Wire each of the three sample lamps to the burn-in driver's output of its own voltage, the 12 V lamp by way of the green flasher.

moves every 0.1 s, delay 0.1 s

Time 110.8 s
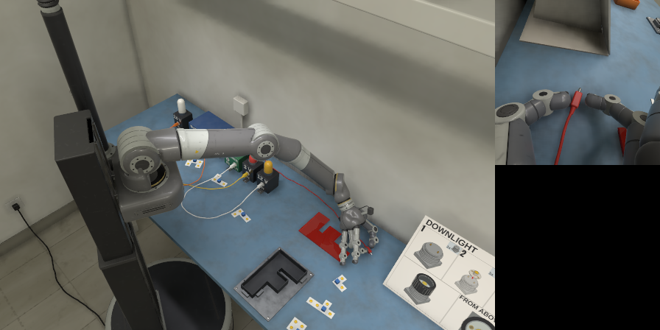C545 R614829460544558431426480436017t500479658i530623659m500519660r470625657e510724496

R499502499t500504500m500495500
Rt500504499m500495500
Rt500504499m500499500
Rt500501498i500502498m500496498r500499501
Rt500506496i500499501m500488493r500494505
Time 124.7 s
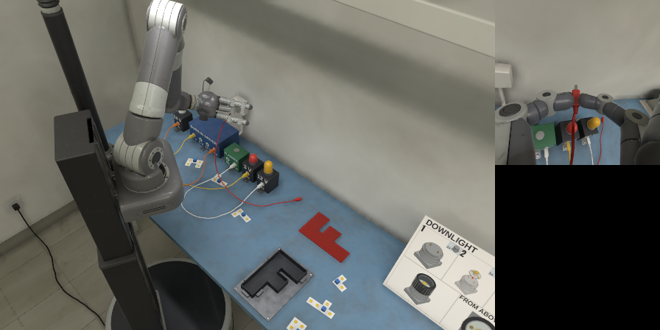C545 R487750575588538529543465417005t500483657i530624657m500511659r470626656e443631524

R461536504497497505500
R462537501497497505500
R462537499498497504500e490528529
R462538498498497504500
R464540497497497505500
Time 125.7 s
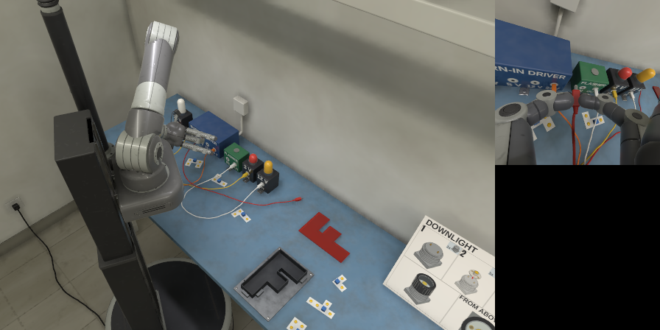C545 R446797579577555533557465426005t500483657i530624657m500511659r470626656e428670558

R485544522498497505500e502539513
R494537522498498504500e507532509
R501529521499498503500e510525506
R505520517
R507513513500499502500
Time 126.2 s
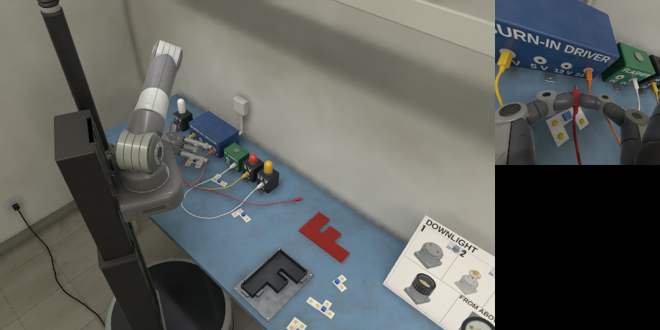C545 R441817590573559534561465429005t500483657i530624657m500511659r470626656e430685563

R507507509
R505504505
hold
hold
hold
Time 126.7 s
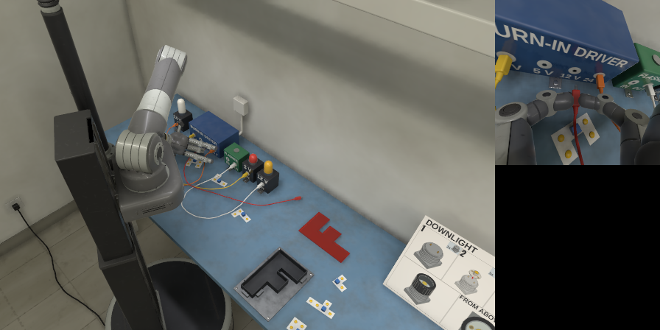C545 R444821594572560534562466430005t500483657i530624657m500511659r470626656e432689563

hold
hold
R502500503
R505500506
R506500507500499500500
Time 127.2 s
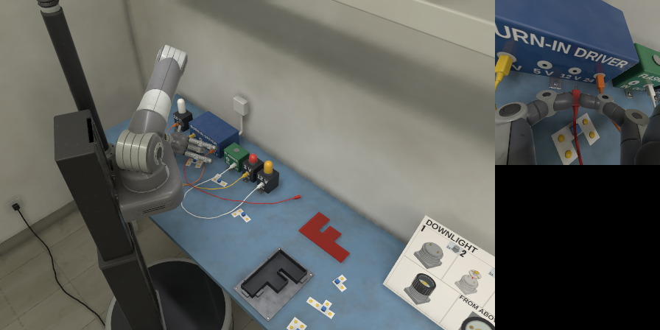C545 R444821595572560535562466430005t500483657i530624657m500511659r470626656e433689563

R506499507
R505499506
R505500505
R504500504
R503500503
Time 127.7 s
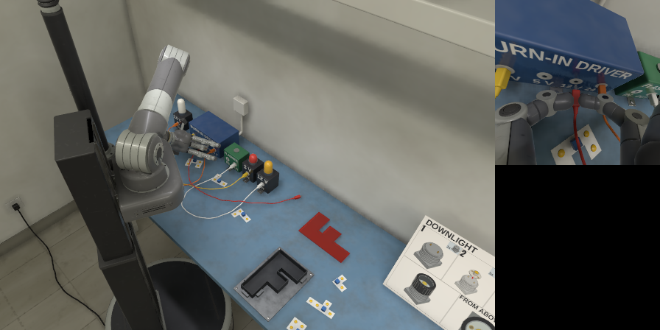C545 R447821598571560535563466430005t500483657i530624657m500511659r470626656e435689563

R503500502
R503500502
R504500504
R505500505
R506500506
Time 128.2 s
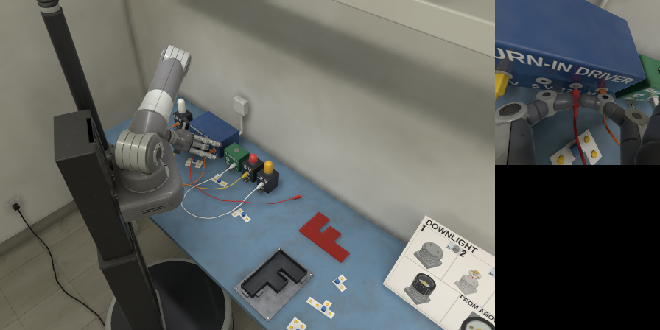C545 R448821600571561535563466430005t500483657i530624657m500512659r470626656e436689562

R506500506e507502499
R507501507
R508501508
R508501507500500499500
R505501505
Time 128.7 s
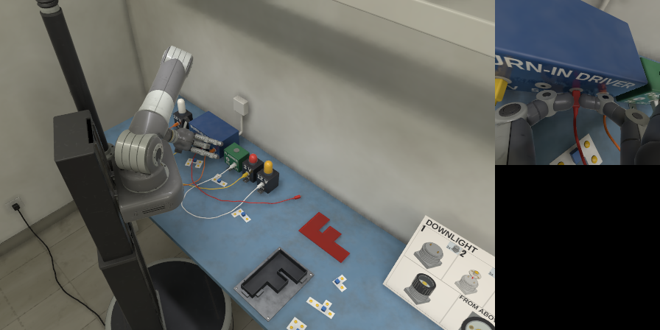C545 R450821601571561535563466430006t500483656i530624657m500512659r470626656e438689562

hold
hold
R503500502
R501500500
R499500499
R499500498
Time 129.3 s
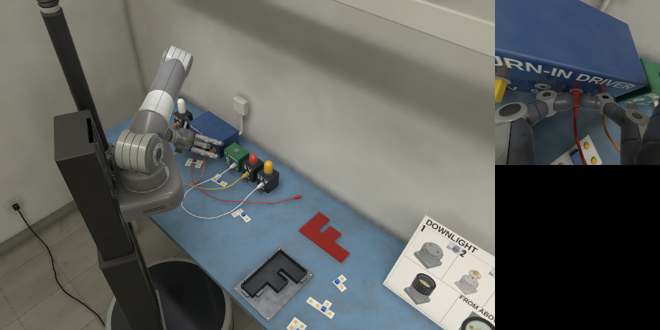C545 R450821601572560535563466431005t500483657i530624657m500512659r470626656e437689562

R499500498
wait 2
Rt500506497i500501499m500490494
R500500499t500500499i500501500m500499500
Rt500498500m500501500
Rt500497500i500499501m500503500
R500500500t500496500i500499501m500504500
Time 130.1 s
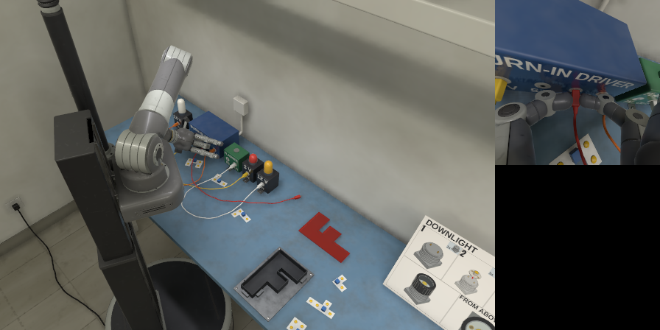C545 R450821601572560535563466430009t500480657i530625657m500513660r470626656e437689562

Rt500494501m500508500
Rt500496500r500499501
Rt500499500
R499499500
R497494499
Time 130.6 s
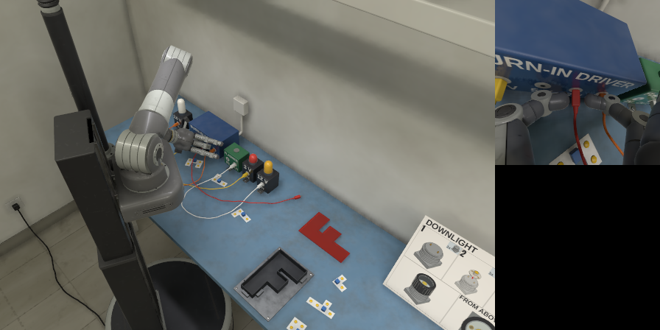C545 R449821601572560535563466430021t500476657i530624657m500521660r470625657e437689562

R493487497
R488481491t500500501
R487478484
R497479472500502501500e500479494
R511484461501503502500e509479492
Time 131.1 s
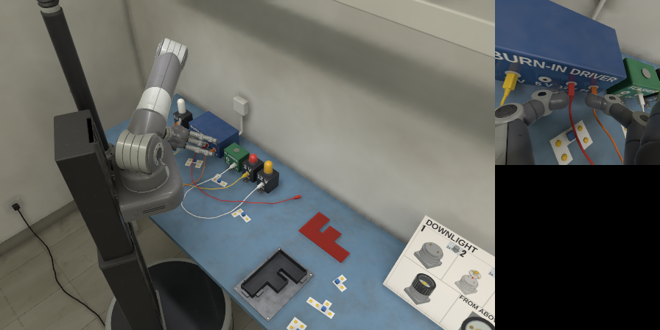C545 R445811593571561535563466430021t500476658i530624657m500521660r470625657e435679560

R525490458501503502500e515483491
R532495459501504502500e521488491
R536498460501505502500e525491491
R538498462501505502500e526492490
R538499462500505502500e527493489
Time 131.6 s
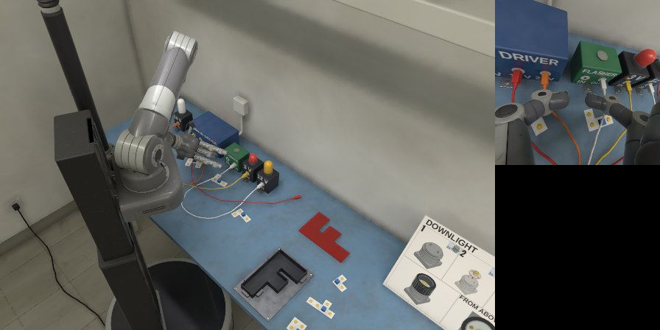C545 R462808570571563531559471425021t500476658i530624657m500521660r470625657e447672554

R537499463501505503500e531494486
R538499465501505503500e533494484
R540499465501505503500e534494481
R541499466501505503500e535493478
R541498467501505503500e535492475
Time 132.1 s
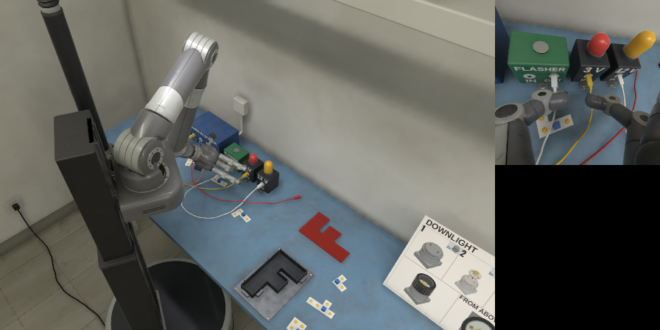C545 R483808550570567526553476419021t500477658i530624657m500521660r470625657e465668544

R541498466501505503500
R541499466501505503500
R540499465501505503500
R539498464501504503500
R537498463502504503500
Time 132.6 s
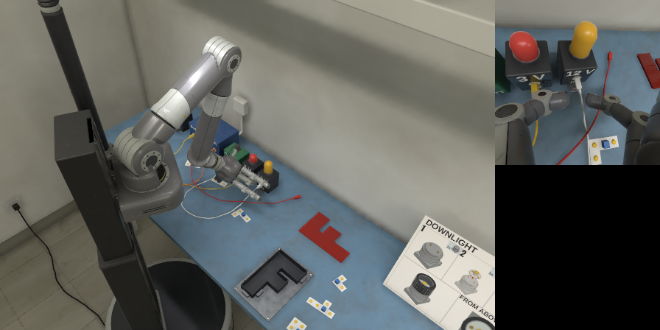C545 R505807530568570521547481414021t500477658i530624657m500521660r470625657e483663527

R537499462502505503500
R537500462501505503500
R538501464501504503500
R541505470501504503500
R543511479501505503500
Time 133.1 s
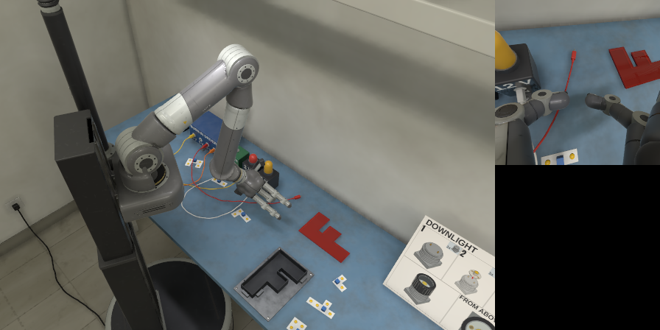C545 R524808511566573518541486410021t500477658i530624657m500521660r470625657e493660510

R540518500501504503500
R535522520501503503500e503515510
R527521527500503502500e500516518
R520516526500503501500e499514516
R513512520e499511513
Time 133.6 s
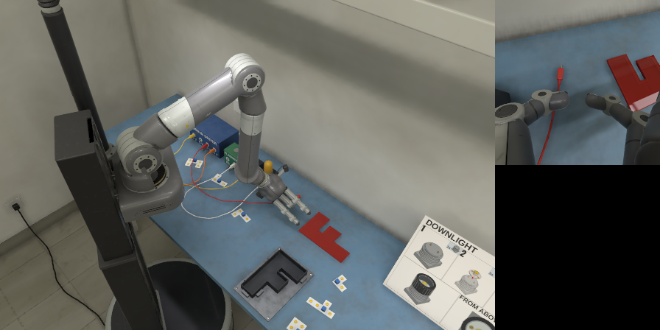C545 R544819517563576515535489407021t500477658i530624657m500521660r470625657e497668508

R509509515e499509510
R506506511e499506508
R503503507
R501501502
hold
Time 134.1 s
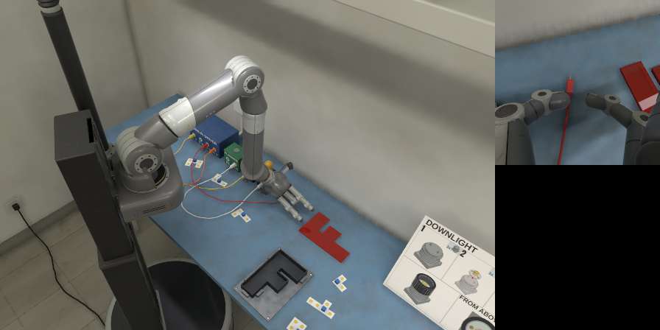C545 R547822522563576515534489407021t500477658i530624657m500521660r470625657e497671512

hold
hold
R502503502500499501500
R505506505
R507510507500498500500
R508512509500497500500
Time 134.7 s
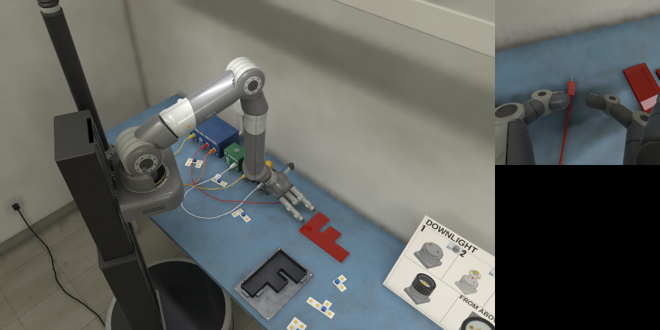C545 R549825524563576516536490407021t500477658i530624657m500521660r470625657e498673512

R507512507
R505509504
R502507502
R502505501
R502504500
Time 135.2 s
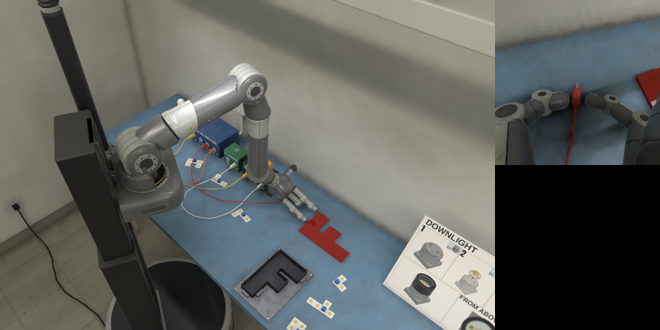C545 R552829527562576517538489408021t500477658i530624657m500521660r470626656e499678513

R501504500
R501502500501499500500
Rr500499501
hold
hold
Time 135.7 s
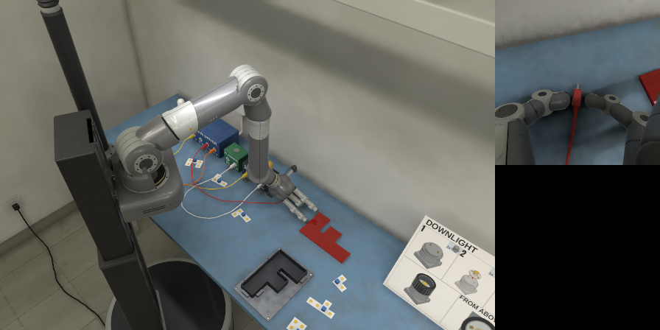C545 R552830527562576517538490408021t500477658i530624657m500521660r470625657e500679513

Rt500505500m500495500
R500502500
Rm500495500
Rt500503500m500495500
Rt500503500m500495500
Rm500500501
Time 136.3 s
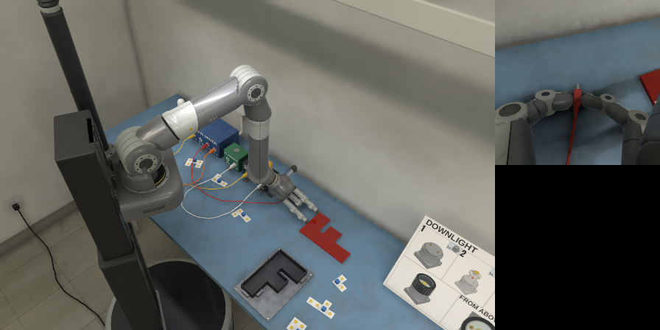C545 R552830527562576517538490408010t500481657i530624657m500515660r470625656e500679513

Rt500501499m500496498
Rt500506497i500497503m500488493r500496504
Rt500510494i500493506m500480488r500492507
Rt500512493i500491508m500480487r500491508
Rt500513493i500492506m500479488r500489509
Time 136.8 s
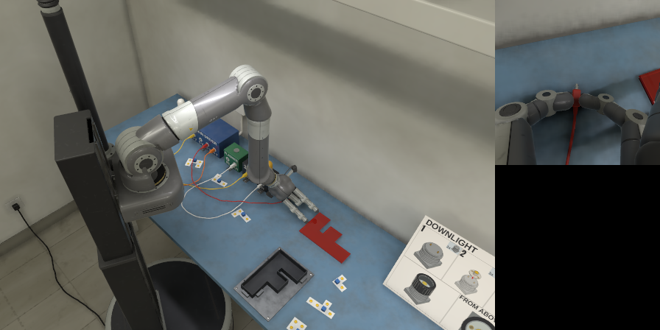C545 R552830526562576517538489408006t500483657i530619662m500512659r470623659e500679513

Ri500491506r500489508
Rt500513493i500494504r500490508
Rm500480487r500492506
R500502501
Ri500503498
hold
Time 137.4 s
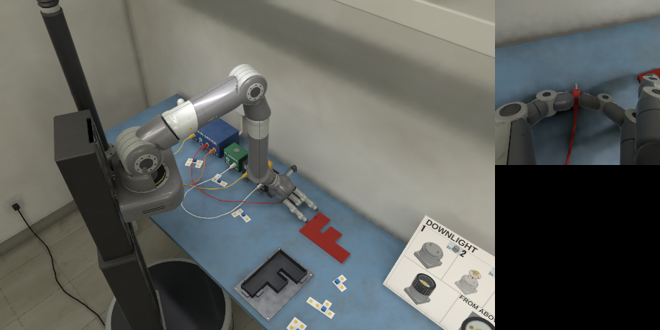C545 R552830526562576516538488408006t500483657i530604673m500512659r470621660e499679514

hold
Ri500505497r500506494
Rr500509491
Ri500505497r500509491
Ri500505496r500503497
Ri500505496r500496504
Ri500507495
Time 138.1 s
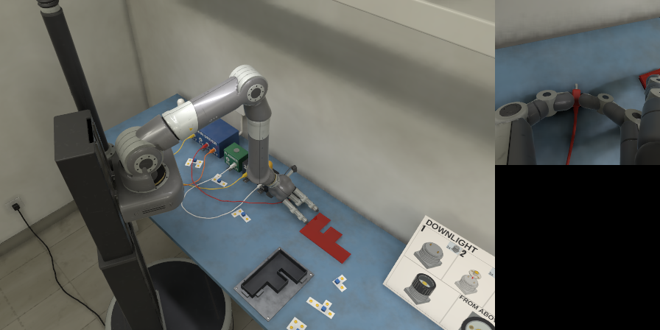C545 R552830526562576517538490408006t500483657i530610668m500512659r470627654e500679513

Ri500511492r500496504
hold
hold
Ri500505496r500498502
Rr500496504
Ri500504496
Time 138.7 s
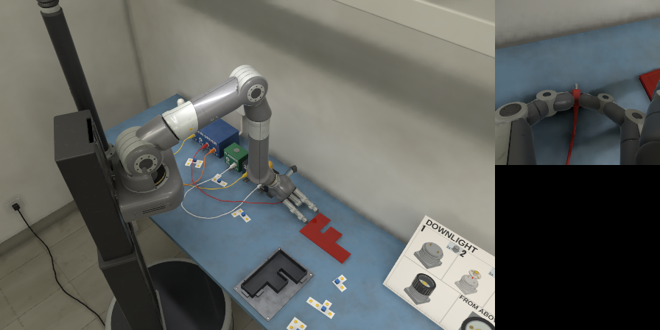C545 R552830526562576517538490408006t500483657i530621661m500512659r470625657e500679512

Ri500504496
Rr500498502
Rr500499500
hold
hold
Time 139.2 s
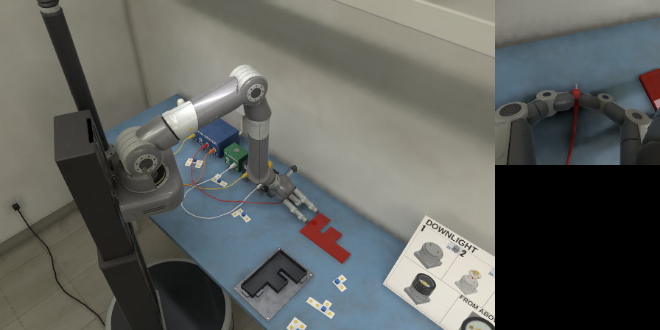C545 R552830526562576517538489408006t500483657i530626655m500512660r470623658e500679513

hold
R500496500
R499489499
R498479497r500505496
R495469494500499500500r500505496
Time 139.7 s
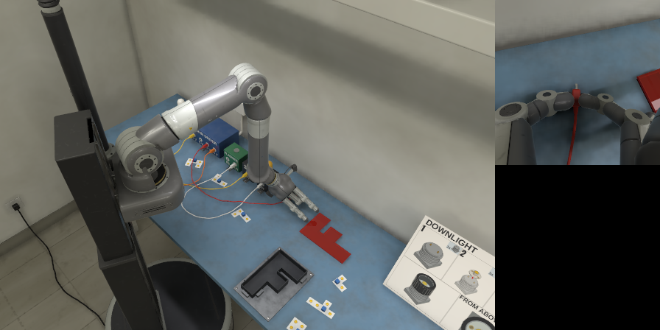C545 R552828526562576517538489408005t500483657i530626655m500512660r470619662e499677512

R491459490499498500500e486461491
R488453487499497499500r500504496e481454488
R485451485499496499500e478453484
R481452484498496499500
R474456487498496499500
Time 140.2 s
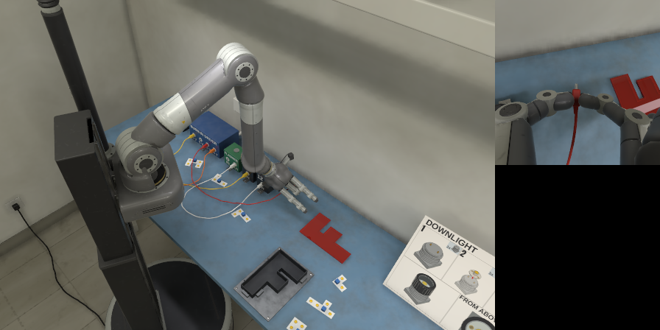C545 R545802519562576519543487410005t500483657i530626655m500512660r470622659e488649504

R467465491498495499500
R461487502498495499500
R457510514498495498500
R457522523497495498500
R458523527497495499500
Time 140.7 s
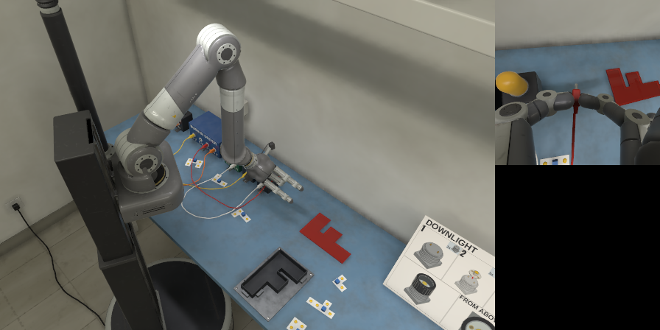C545 R525794521562575522550483415005t500483657i530626655m500512660r470622660e480645510

R457520527498495499500e489523542
R456517528498495498500e483521543
R456514530497495498500
R455512530498496499500
R454511528498496499500
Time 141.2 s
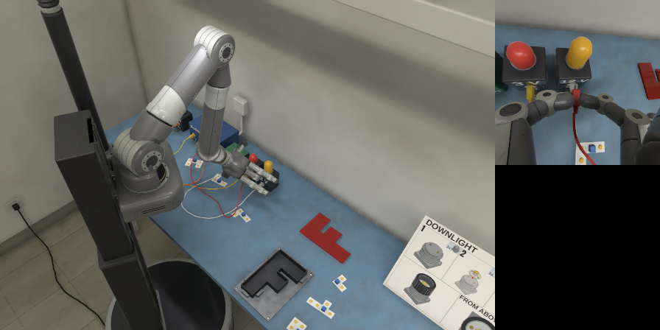C545 R504803536562575524557477421005t500483657i530626655m500512660r470622660e473654528

R454510527498496499500
R454511527498496499500
R454512526498496498500
R457514529498496498500
R463517532499496499500
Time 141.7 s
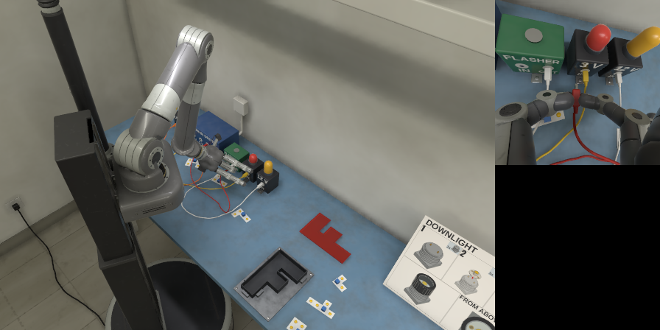C545 R478810552562574526562473427005t500483657i530626655m500512660r470622660e456663546

R476519532499497500500
R489518528499498500500
R499515521
R504512515
R505508510
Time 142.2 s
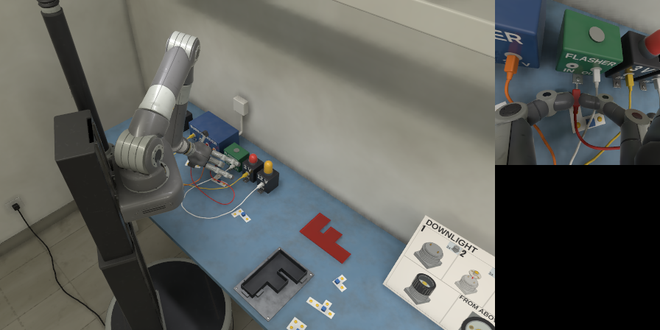C545 R468820568562573527565470430005t500483657i530626655m500512660r470622660e446673555

R504505505
hold
hold
hold
hold
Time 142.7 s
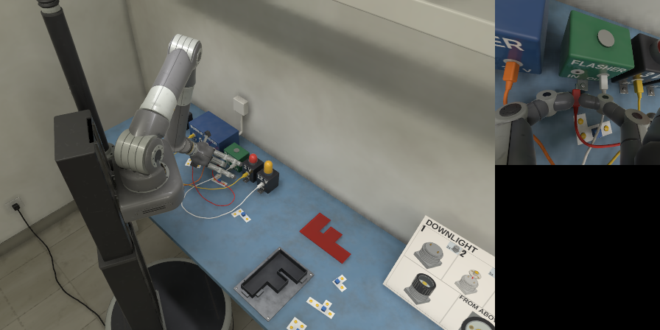C545 R469822571562574527565471430005t500483657i530626655m500512660r470622660e447674555

hold
R502500502
R504500503
R506499504
R506499504
R504500503
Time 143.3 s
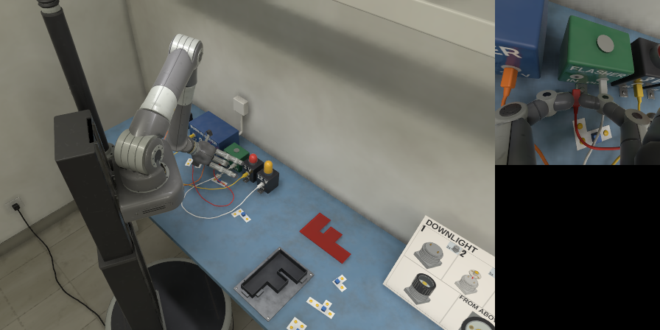C545 R471822572562574527565471430005t500483657i530626655m500512660r470622660e448674555

R503500503
R503500503
R503500503
R503500503
R503500503
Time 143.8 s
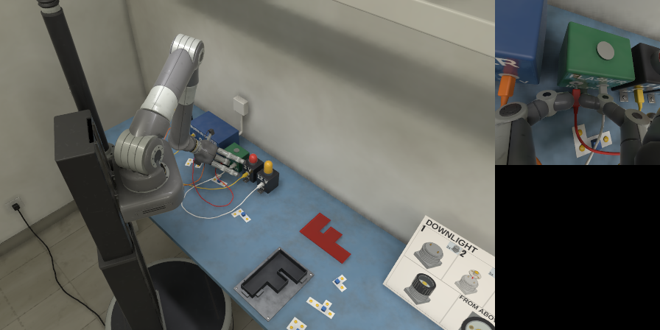C545 R473822574562574527565471430005t500483657i530626655m500512659r470622660e449674554

R504500503
R505500504
R506500506
R507501507
R507501507
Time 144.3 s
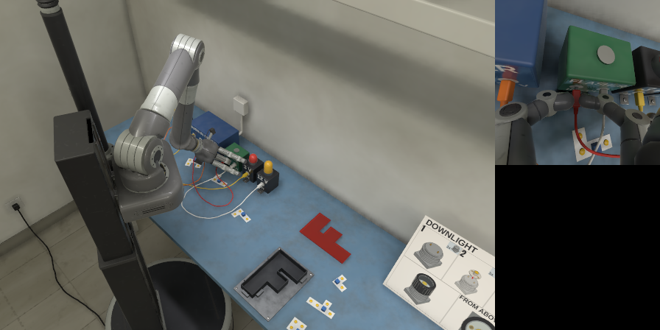C545 R474822575562574527565471430006t500483657i530626655m500512659r470622660e450674554

R508501508
hold
hold
hold
R503500502
R501500500
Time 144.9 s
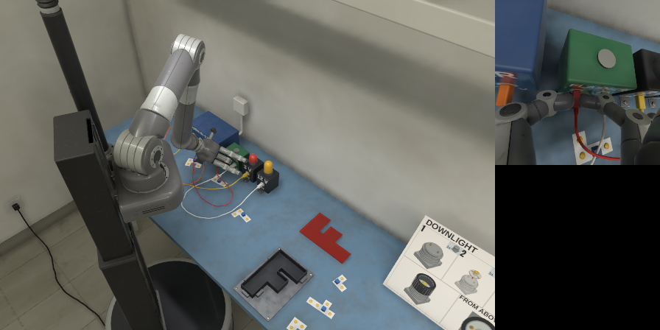C545 R475822576562574527565471430006t500483657i530626655m500512659r470622660e450674554

R500499499
R499499498
hold
hold
Rt500507496m500489494r500502498
R500500499t500500499m500499500r500501500e504501499
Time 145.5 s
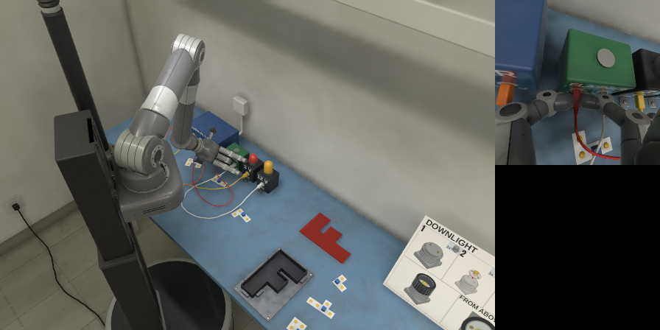C545 R474822575562574527565471430005t500483657i530626655m500512659r470622660e450674554

Rt500498500m500501500
Rt500497500m500502500r500501499
R500500500t500497500m500503500r500499501
Rt500495501m500507500r500501500
Ri500499501m500507500r500502499
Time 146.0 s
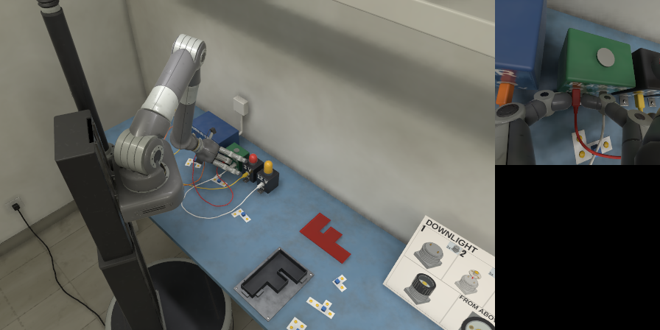C545 R474822575562574527565471430014t500479657i530626655m500516660r470622660e451674554

Rt500498500m500505500r500502498
R499498500t500498500m500504500r500502498
R497494499t500490500i500499501m500510500r500502498
R494488498t500485504m500518507
R488481494t500483511m500516511
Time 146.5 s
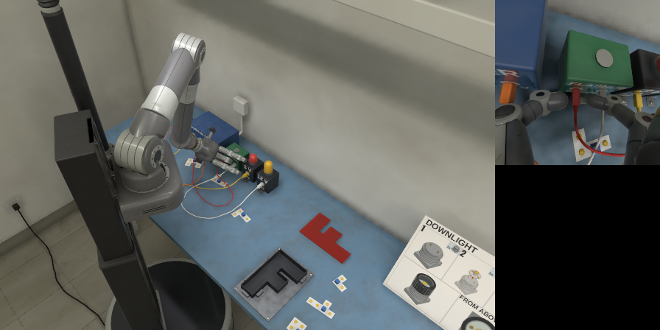C545 R473819575562574527565471430037t500469658i530625656m500530662r470624657e450671553

R483475490501500500500t500486513m500510510
R475471488503499499500m500507507
R468469488506498499500t500496504
R462470494508498498500t500496502
R459472501508498498500t500499500
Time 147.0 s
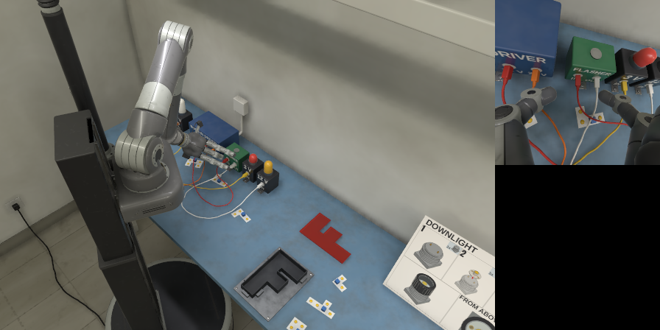C545 R458803570562570535567476430066t500454672i530625657m500543673r470624657e438658550

R457474506509498498500t500501499
R458475508509499498500e466489498
R463478507507499498500t500501499
R471483506506499499500
R478487505504499499500
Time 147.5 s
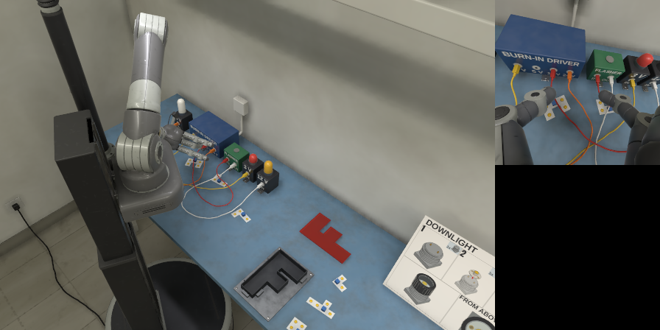C545 R438791574562563546568484429065t500455671i530625657m500544674r470624657e423652549

R483490503502499499500
R489494502502499500500
R494496502
R497498501
hold
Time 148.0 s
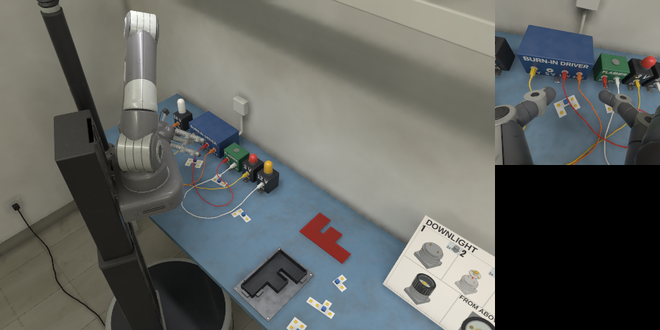C545 R431787576562561549569486429065t500455671i530625657m500544674r470624657e417650547

hold
R501500500
hold
hold
hold
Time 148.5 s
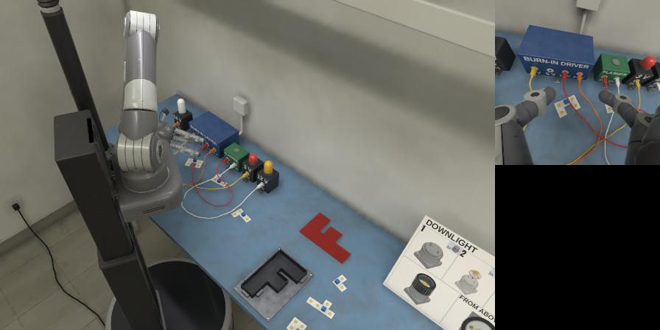C545 R431787576562561549569486429065t500455671i530625657m500544674r470624657e417650547

hold
hold
hold
hold
hold
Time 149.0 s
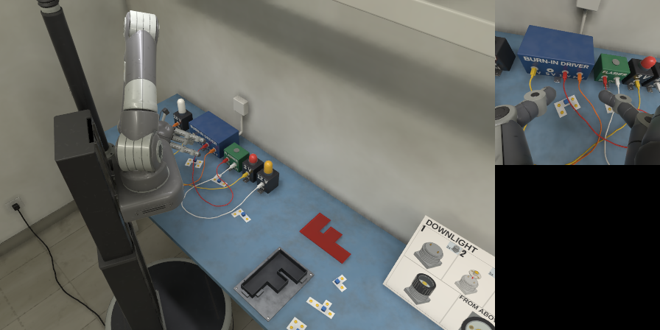C545 R431787576562561549569486429065t500455671i530625657m500544674r470624657e417650547

done
